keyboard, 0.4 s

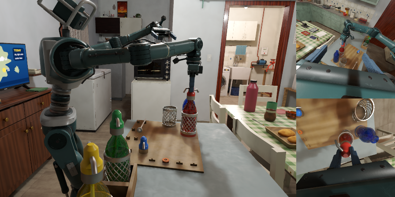R 214 177 961, 1 100 0, 17 0 99, 27. L 107 -80 1282, 30 37 -88, -95 0 -32, 110. Base. Camera 421, 1 23 97, 100 -2 0

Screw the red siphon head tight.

R> f1 e50 x11
